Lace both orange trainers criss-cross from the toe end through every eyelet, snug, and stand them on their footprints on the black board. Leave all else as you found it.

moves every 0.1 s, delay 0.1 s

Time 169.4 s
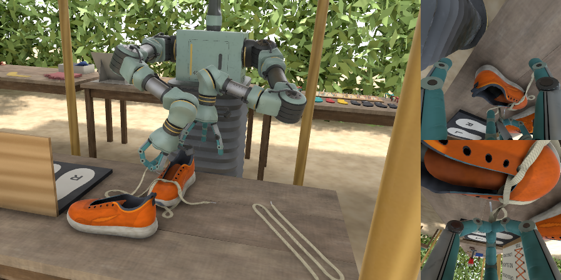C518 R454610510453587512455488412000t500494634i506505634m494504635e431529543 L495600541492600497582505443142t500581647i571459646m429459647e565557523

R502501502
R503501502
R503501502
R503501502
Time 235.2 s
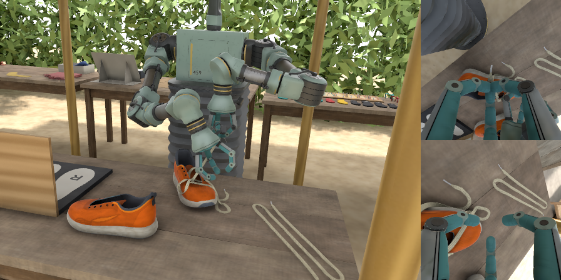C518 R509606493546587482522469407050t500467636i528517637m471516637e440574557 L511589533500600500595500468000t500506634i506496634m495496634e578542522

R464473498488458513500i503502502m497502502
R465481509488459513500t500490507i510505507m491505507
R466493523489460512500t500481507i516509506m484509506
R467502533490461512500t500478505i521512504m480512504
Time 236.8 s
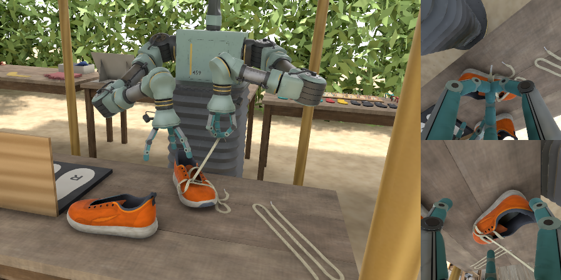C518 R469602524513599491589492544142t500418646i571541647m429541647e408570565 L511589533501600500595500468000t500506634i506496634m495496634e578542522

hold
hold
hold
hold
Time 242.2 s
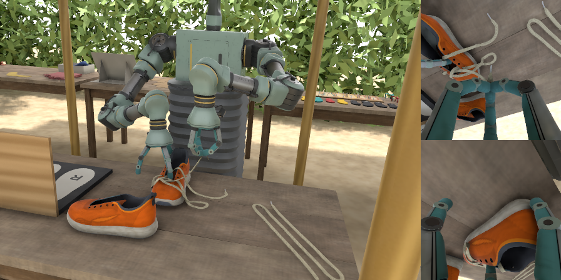C518 R460623533508599486600492499142t500418646i572541647m429541647e406589585 L496590491500600500599500485000t500506634i506496634m495496634e560545519

R500501502 L500499501
R500502502
R500503502
R501503502i499500500
R501503502
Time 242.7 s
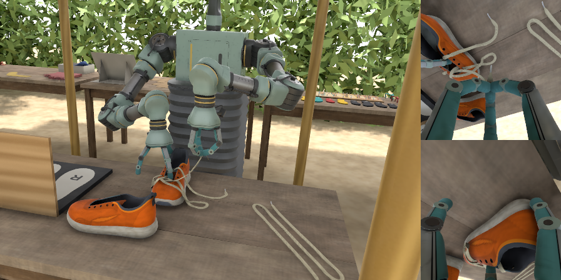C518 R460623533508599485600492499142t500418646i572541646m429541647e406589585 L496590491500600500599500485000t500506634i506496634m495496634e560545519

R501503502
hold
hold
Ri498500501 L502492500500499500500
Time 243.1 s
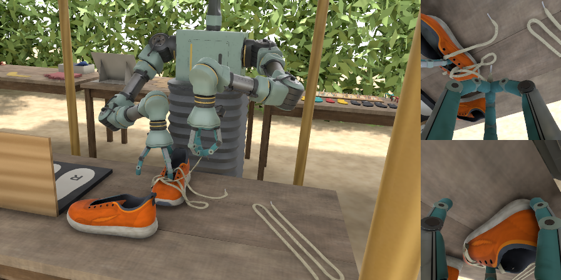C518 R460623533509599485600491499142t500418646i572541646m429541647e406589585 L496590492500600500599500485000t500506634i506496634m495496634e560545519

L505487499500498500500
L514493495500496500500
Ri497500501m508498502 L523503492500496500500
L532499488500496500500
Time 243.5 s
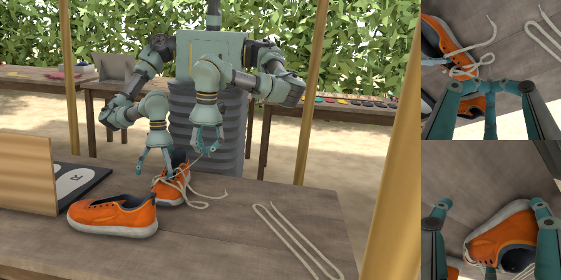C518 R460623533509599485600491499142t500418646i572541646m429541647e406589585 L499588490500600500599500488000t500506634i506496634m495496634e561543519

L538484485500496500500
Rm507498503 L542464483500496500500e525478500
L543452482500496500500
Ri496500501 L543447483500497500500
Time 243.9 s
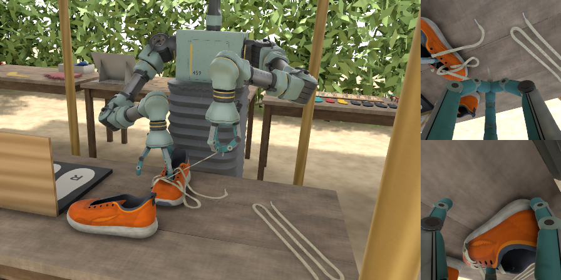C518 R460623533509599486600491499142t500418646i572541646m429541646e406589585 L511583485500600500600500493000t500506634i506496634m495496634e570541519

L543445483500497500500
L543446483500496499500
L543445482500496499500
L543445482500496499500
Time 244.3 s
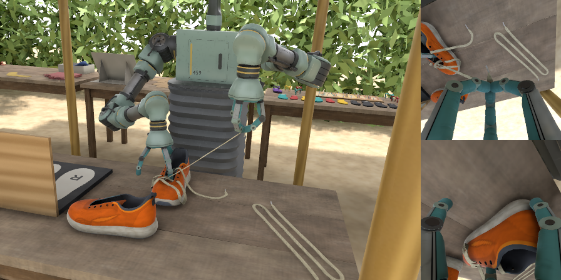C518 R461624533508599486600491499142t500418646i571541646m429541647e406589585 L526565478500600500600500497000t500506634i506496634m495496634e578528520

Ri496500502 L541447483500497500500
L529462489
hold
hold
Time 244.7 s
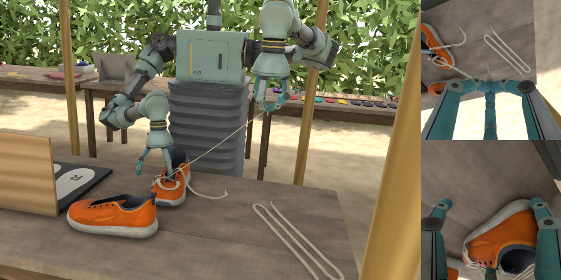C518 R461624533508599486600492499142t500418646i572541647m429541647e406589585 L538549472500600500600500500000t500506634i506496634m495496634e583514521

Rm507499503
hold
hold
hold
hold
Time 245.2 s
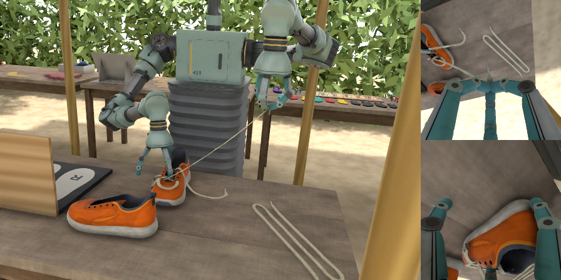C518 R461624533508599486600492500142t500418646i572541647m429541647e406589585 L538549472500600500600500500000t500506634i506496634m495496634e583514522

Ri495500501
L498499501
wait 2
Rm506499502
Ri495500502 L500498502
L508489499500499500500e500488502
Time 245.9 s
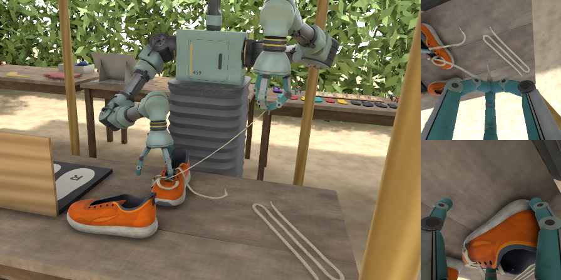C518 R461624533508599486600492500142t500418646i571541646m429541647e406589585 L538549472500600500600500500000t500506634i506496634m495496634e583514521

L521472493500498500500e501474505
L527465490499497500500
L520473493
hold
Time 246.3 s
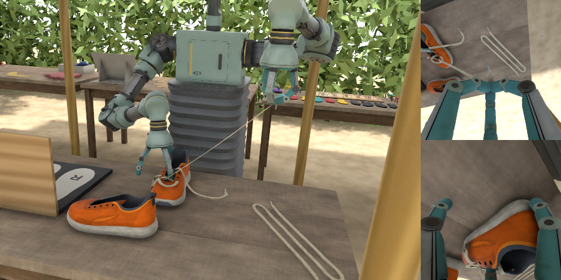C518 R461624533508599486600492500142t500418646i571541646m429541647e406589585 L543543470500600500600500502000t500506634i506496634m494496634e584507523

Rm506499502
L499498501
hold
hold
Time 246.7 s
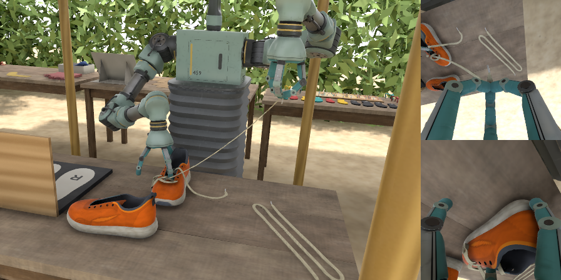C518 R461624533508599486600492500142t500418646i571541647m429541647e406589585 L545540469500600500600500503000t500506634i506496634m495496634e584505523

L501497501
L502496500
L503495500e496495499
L503495500e496494499
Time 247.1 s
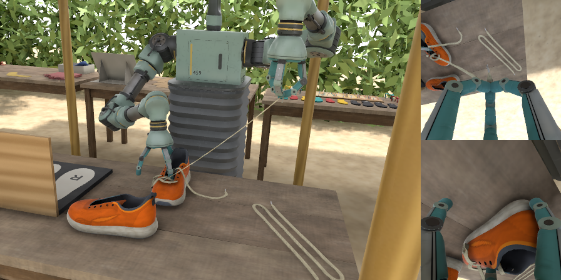C518 R461624533508599486600492500142t500418646i571541647m429541647e406589585 L546539468500600500600500503000t500506634i506496634m495496634e584505523

Rm506499501 L503495500e497493500
L503495500
L503495500
L504495500
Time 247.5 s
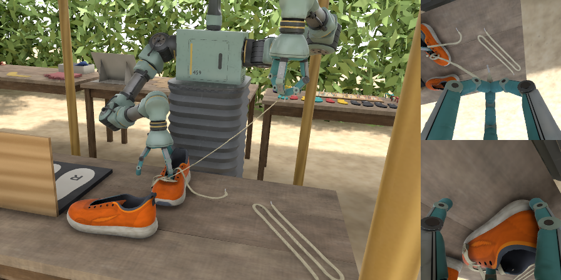C518 R461624533508599486600492500142t500418646i571541647m429541646e406589585 L547538468500600500600500503000t500506634i506496634m495496634e584502524

L504495500
Rm506499503 L503495500
Ri495499502 L503495500
Rm506499503 L503495500
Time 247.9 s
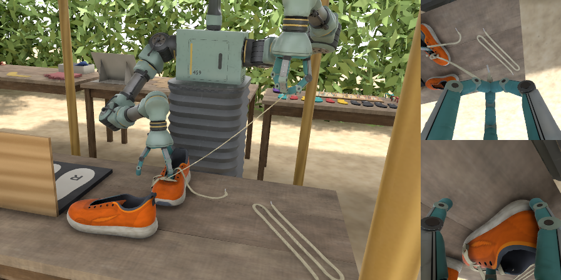C518 R461624533508599486600491499142t500418646i571541647m429541646e406589586 L548537467500600500600500503000t500506634i506496634m495496634e584502524

R500501501 L503495500
L503495500
L503494500
L503494500
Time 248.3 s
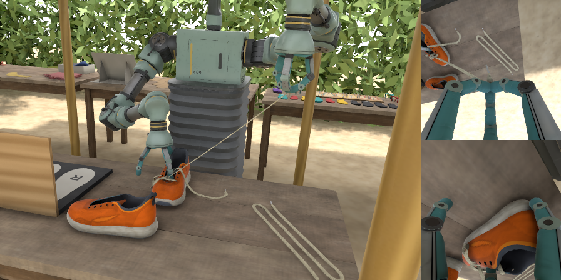C518 R461624533508599486600491500142t500418646i571541647m429541647e407589586 L550536467500600500600500503000t500506634i506496634m495496634e584501524

L503495500
L504495500
L504495500
L504495500
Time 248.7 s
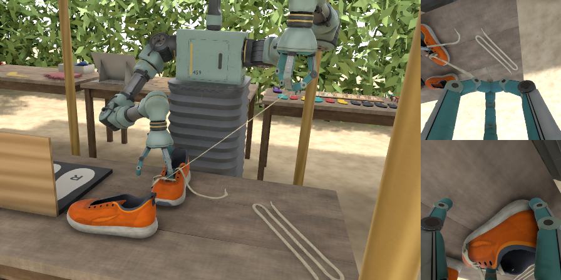C518 R461624533508599486600491500142t500418646i571541647m429541647e407589586 L551535466500600500600500503000t500506634i506496634m494496634e583500524

L503495500
L503495500
L503494500
L503494500
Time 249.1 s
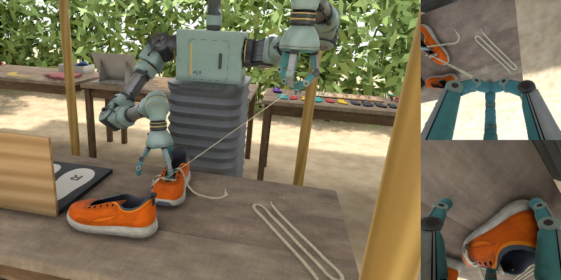C518 R461624533508599486600491500142t500418646i571541647m429541647e407589586 L552533466500600500600500503000t500506634i506496634m494496634e583499524

Rm505499502
L501497501
hold
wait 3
R499498500500497501500
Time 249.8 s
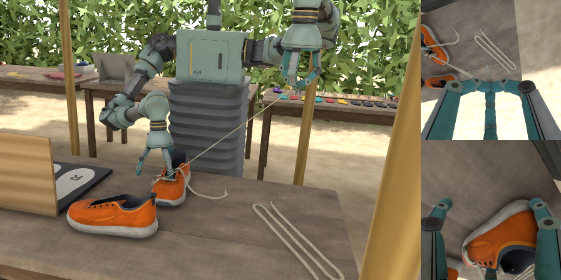C518 R461624533508599486600491500142t500418646i571541647m429541647e407589585 L553533465500600500600500503000t500506634i506496634m494496634e583499524

R497495498500494501500
R496493497500491501500m505499502
R496492497500490500500
R497493498
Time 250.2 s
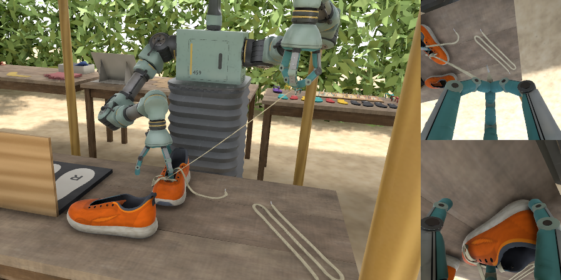C518 R460622532509599486599492506142t500418646i568541648m430540647e406588585 L553533465500600500600500503000t500506634i506496634m495496634e583499525

Ri502500499
Ri504500498
Rm502500500
hold
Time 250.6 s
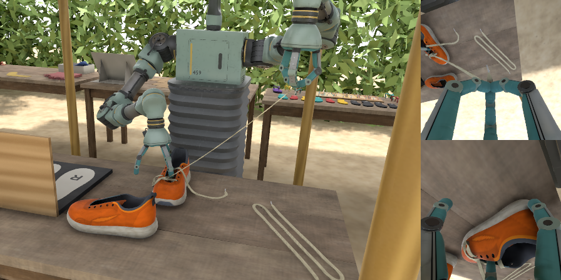C518 R459621531510599487599492511142t500418646i569540647m431540648e405587584 L553533465500600500600500503000t500506634i506496634m495496634e583499525

Ri501501500m501501500
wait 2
Rm501501500
R500496502 L500508503500497500500
R500489502 L500526507500491500500
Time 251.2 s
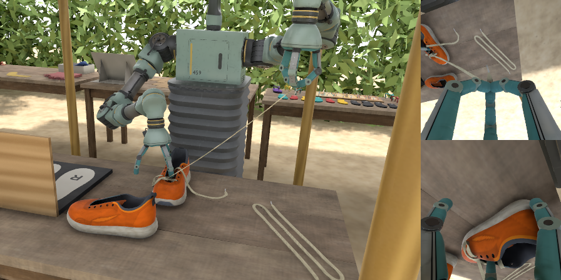C518 R459621531510599487599492511142t500418646i571541647m430540647e405587584 L553533465500600500600500503000t500506634i506496634m495496634e583499525

R500482501m501501500 L501545510500486499500
R500478501 L502556512500482499500
R500475501m500501500 L502558512499481499500
R500470501m499500500e493477482 L502558513499481500500
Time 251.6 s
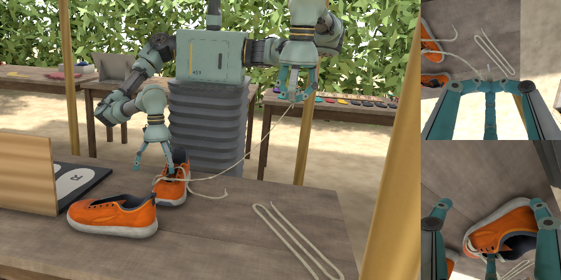C518 R459617532510599487599492511142t500418646i571541647m430541647e403583581 L553545467501600500599499516000t500506634i506496634m495496634e589506525

R500465501e492473480 L500558513499481500500
R499463501m499499500e492470479 L498557513499481500500
R501467509501499501500e491470481 L493554514499481499500
R505477524503498502500 L486548515499481499500
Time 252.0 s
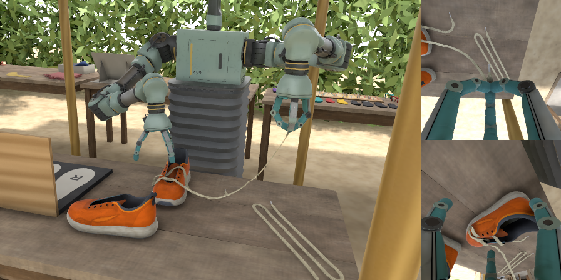C518 R459606532509599487599492511142t500418646i571541647m429541647e400575575 L554565471502600499593499538000t500506634i506496634m495496634e596517527

R509487539504497503500 L476542517499481500500
R511493548505497503500 L466535519499481500500
R510495543504498503500e499486492 L457530520499481500500
R506496528 L451526521499481499500
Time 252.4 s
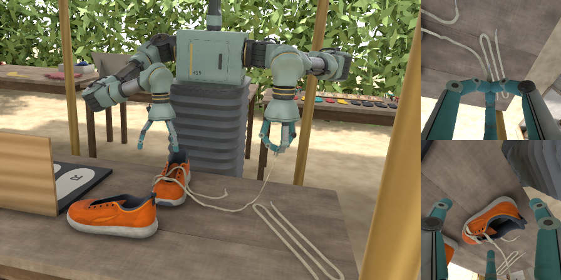C518 R462601542507599490599494513142t500418646i571541647m429541647e396566571 L548581476502600498582499558000t500506634i506496634m495496634e597524527

R502498513 L448524521499481499500
L447524522499481500500e467512486
L447523521498481500500e466512487
L448523522498481500500e464515488
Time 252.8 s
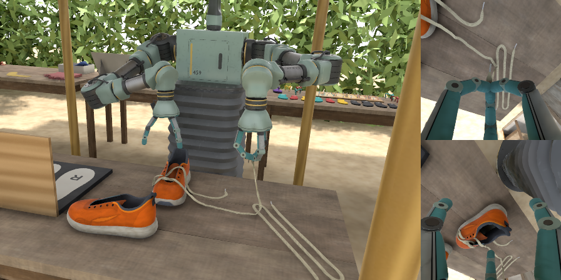C518 R464600548505600493599496514142t500418646i571541647m429541647e397563569 L531590483504600498567499574000t500506634i506496634m495496634e588527523

L448522522499481500500e460511488
L447522522499481500500
L447521522499481500500
L446521522498481500500
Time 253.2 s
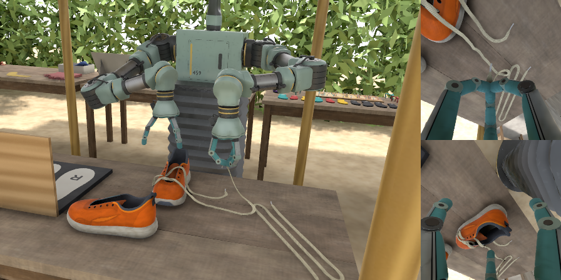C518 R464600548505600493599496514142t500418646i571541647m429541647e396563569 L513598490505600497549500587000t500506634i506496634m495496634e575531519

L446519521498481500500
L446518521498481500500
L454514519498484501500
L471508513499490501500
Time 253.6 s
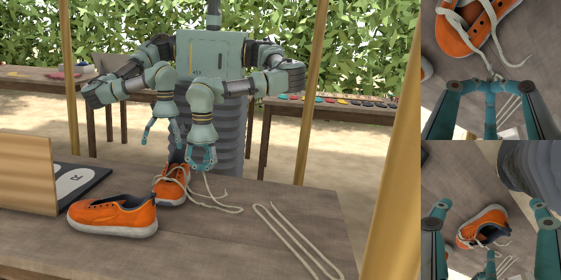C518 R464600548505600493599496514142t500418646i571541647m429541647e397564569 L495605498506600497528502596000t500506634i506496634m495496634e559533517

L488503506
hold
L502499501500500500500
hold
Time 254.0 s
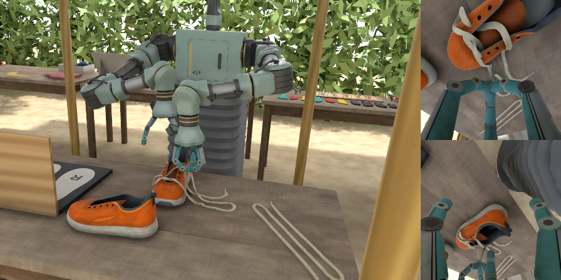C518 R463600549505600493599496514142t500418646i571541647m429541647e397563569 L488608501506600496520503598000t500506634i506496634m495496634e552534517

hold
hold
hold
L501498500
L502498500
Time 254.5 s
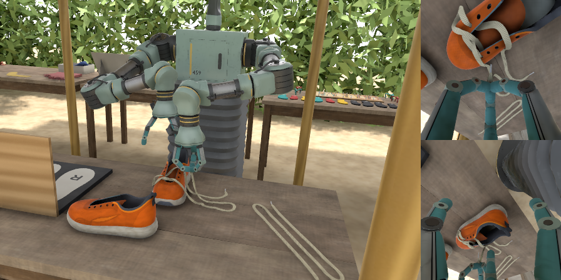C518 R463600549505600493599496514142t500418646i571541647m429541647e397564569 L488608501506600496520503598000t500506634i506496634m495496634e552534517

hold
hold
hold
L500499502502494501500
L500499503505488503500
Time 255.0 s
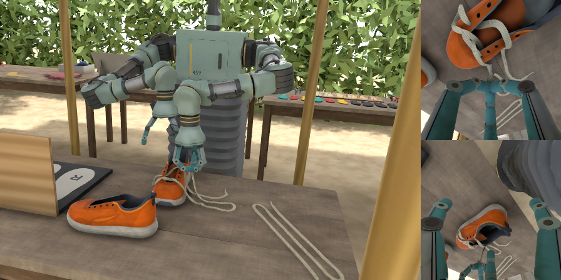C518 R464600548505600493599496514142t500418646i571541647m429541647e396564569 L488608500506600496520503598000t500506634i506496634m495496634e552534517

L500500503507483504500
L500501504508482504500
L499503505508482503500
L499504506508483503500
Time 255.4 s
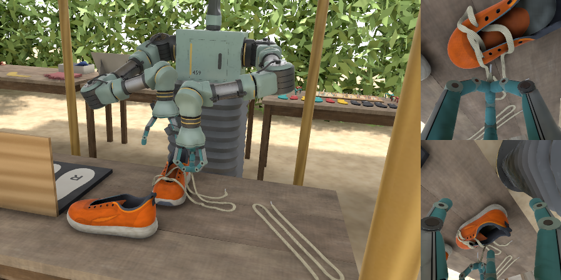C518 R463600548505600493599496514142t500418646i571541647m429541647e396564569 L488608501503600504504496600000t500506634i506496634m495496634e553534517

L498506507508482502500
L497506507508483502500
L498505505506488501500
L499502503
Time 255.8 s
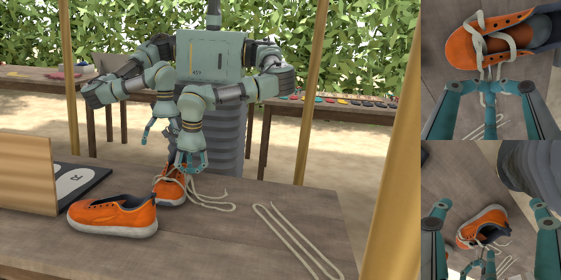C518 R464600548505600493599496514142t500418646i571541647m429541647e397564569 L487610503498599513484487598000t500506634i506496634m495496634e553536517

hold
hold
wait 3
L500498503
L500497505
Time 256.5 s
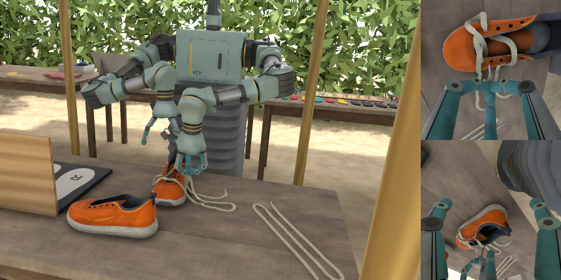C518 R464600549505600493599496514142t500418646i571541647m429541647e397564569 L487611504497599516479484596000t500506634i506496634m495496634e553537517

L500497505
hold
hold
hold
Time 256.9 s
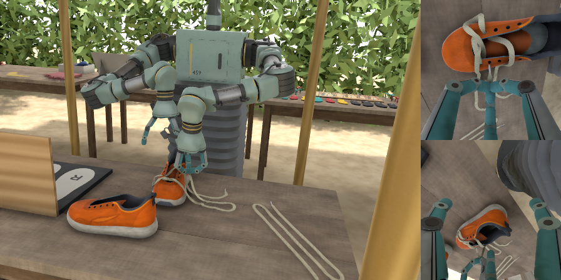C518 R464600549505600493599496514142t500418646i571541647m429541647e397564569 L486611505497599516479484596000t500506634i506496634m495496634e553536517

L500500502
L500501503
L499502503
L499502503
L498502502
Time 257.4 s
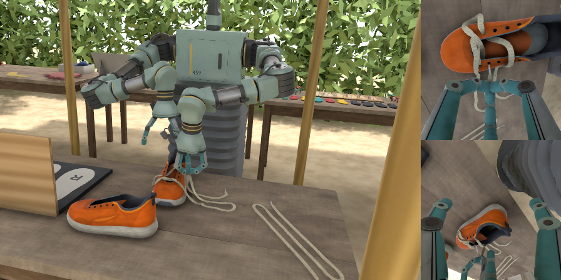C518 R464600548505600493599496514142t500418646i571541647m429541647e397564569 L486611506497599516479484596000t500506634i506496634m495496634e553537517

L498502502
L498502502
L498502503
hold
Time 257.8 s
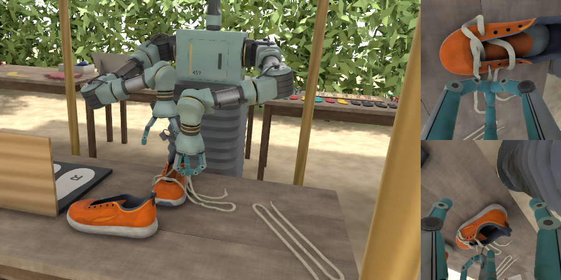C518 R464600548505600493599496514142t500418646i571541647m429541647e397564569 L485613506497599516479484596000t500506634i506496634m495496634e553537518

hold
L500499501
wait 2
R498511490500501500500 L500499500502500500500
R495523482500503500500 L500500500503501499500
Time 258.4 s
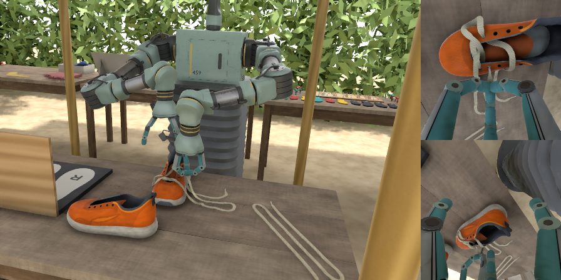C518 R464600548505600493599496514142t500418646i571541647m429541647e397564569 L485613506497599516479484596000t500506634i506496634m495496634e552538518

R494533482 L499500500505502498500
R496534491e508537522 L499500500505502497500
R498529498e509532520 L499500499506502497500
R500523501e508527517 L499500499506502497500
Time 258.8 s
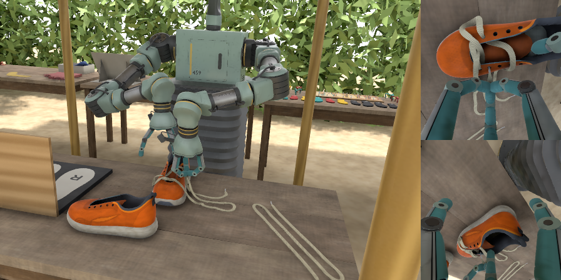C518 R462611543505600493599495511142t500418646i571541647m429541647e398572574 L485614506500598522480479596000t500506634i506496634m495496634e549538518

R501518501 L499500499507503497500
R501517501 L499501500507503497500
R501517501 L499501500507503497500
R500517501 L498500499507503497500
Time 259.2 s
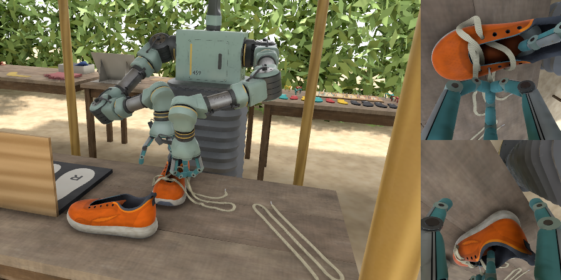C518 R462618543505600493599495511142t500418646i571541647m429541647e401580580 L484614506505596529482472594000t500506634i506496634m495496634e544539518

R501513501 L498501499508503497500
R501509501 L497502500509504496500
R501505500 L497503501510504495500
L497503501509504495500
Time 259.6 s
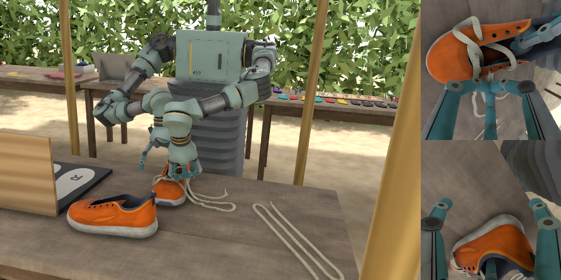C518 R462622543505600493599495512142t500418646i571541647m429541647e402585583 L483615505510592538484464592000t500506634i506496634m495496634e536541520

L497503502506503497500
L498502503
hold
R501499501 L501499502500500500500
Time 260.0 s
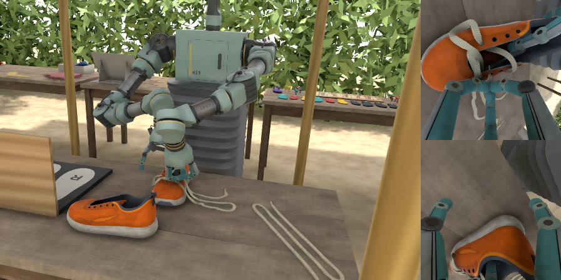C518 R462623543506600493599495512142t500418646i571541647m429541647e402585584 L482616506515589544486458590000t500506634i506496634m495496634e526544523

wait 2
L501499502
hold
Rm499499500
L502499502
